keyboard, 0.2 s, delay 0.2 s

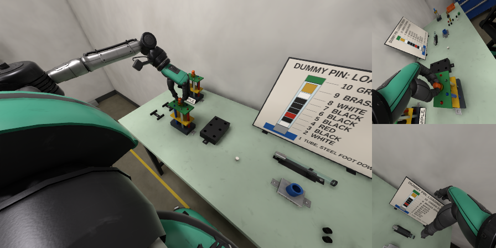R 398 24 275, 0 100 0, 62 0 78, 96, tips 15 -12 123, 21 106 124, 4 106 125, -13 107 122, -28 104 102. L -42 312 439, 2 100 1, -94 1 33, 9, tips 14 -34 124, 23 -58 126, 7 -57 126, -11 -43 56, -22 -42 51. Base. Head 39 43. Camera 1338, -4 73 68, 100 5 0

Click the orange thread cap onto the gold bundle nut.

L> a1 r3 x9
